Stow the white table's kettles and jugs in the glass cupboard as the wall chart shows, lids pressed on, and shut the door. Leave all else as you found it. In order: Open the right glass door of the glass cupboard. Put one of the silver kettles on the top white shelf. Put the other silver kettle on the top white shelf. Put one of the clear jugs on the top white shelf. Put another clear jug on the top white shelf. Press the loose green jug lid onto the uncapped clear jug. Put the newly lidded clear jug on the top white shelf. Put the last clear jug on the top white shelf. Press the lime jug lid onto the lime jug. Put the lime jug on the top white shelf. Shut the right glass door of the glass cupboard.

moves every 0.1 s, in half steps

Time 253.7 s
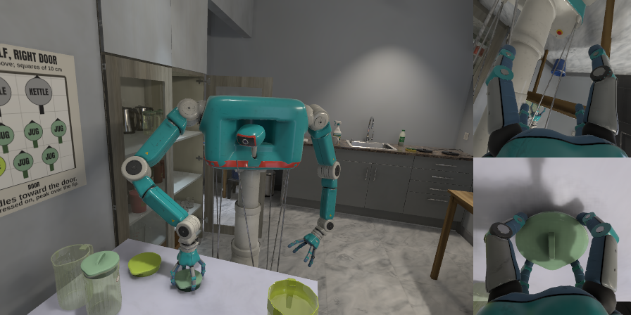C514 R462670463500600500548500412096t500445624i555500624m500554624r446500624e408572486 L590696542436570469575565490126t500573623i573500623m500427623r427500623e621586569

R502444499
R501418497i466499496r533499496e468460483
R500402500i466499496r533499497
R501392502i466499496r533499497
R501390502i466498496r533498497
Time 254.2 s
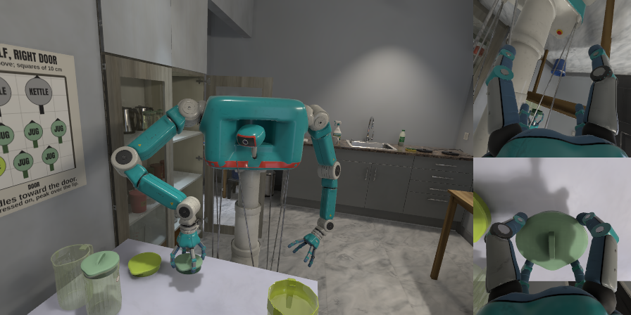C514 R462652463500600500548500412096t500445625i554500624m500554624r446500624e399562483 L589696542436570469575565490126t500573623i573500623m500427623r427500623e622586569

R497390499i466498496r533498496
R493390499i466498496r533498496
R484392495i466498496r533498496
R470398491i466498496r533498496
R453406485i466498496r533498496e458414507
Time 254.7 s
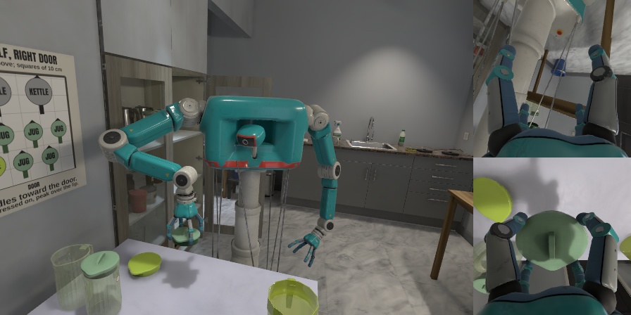C514 R458620462500600500548500412096t500445625i554500624m500554624r446500624e390545481 L590696542436570469575565490126t500573623i573500623m500427623r427500623e622586569

R437418480i466498496r533498496
R420436475i466498496r533498496
R410452472501498502500i466497496r533497496
R402468471t500519500i466497496r533497496
R399482468i466497496r533497496
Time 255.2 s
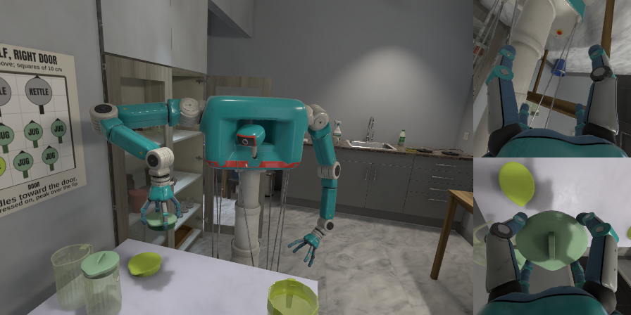C514 R436605455500600500548500412096t500445625i554500624m500554624r446500624e379523491 L589696542436570469575565490126t500573623i573500623m500427623r427500623e621586569

R396490468i466497496m501467497r533497496
R396492468i466497496m501467497r533497496
R397494469i466497496m501467497r533497496
R397494469i466497496m501467496r533497496
R396494468i466496496m501467496r533496496
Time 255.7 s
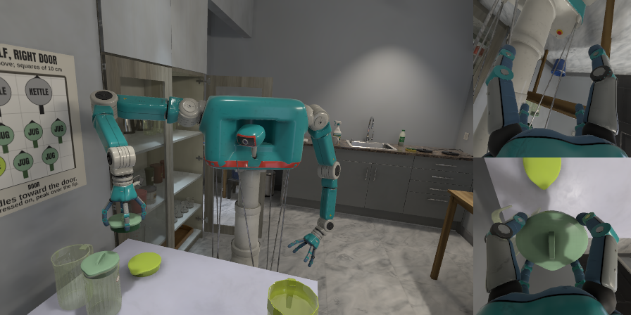C514 R409603446500600500548500412096t500445625i554500624m500554624r446500624e375513500 L589696542436570469575565490126t500573623i573500623m500427623r427500623e621586569

R396494468i466496496m501467496r533496496
R397494469i466496496m501467496r533496496
R399492468i466496496m501467496r533496496
R401492469i466496496m501467496r533496496
R410494472i466496496m501467496r533496496
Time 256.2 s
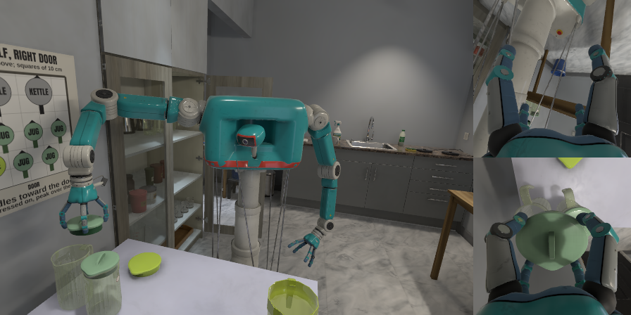C514 R381602438500600500548500412096t500445625i554500624m500554624r446500624e375512502 L590696542436570469575565490126t500573623i573500623m500427623r427500623e621586569

R427496478i466496496m501467496r533496496
R448496485501500502500i466496496m501467496r533496496
R473496492i466496496m501467496r533495496
Ri466495496m501467496r533495496
Ri466495495m501467496r533495496
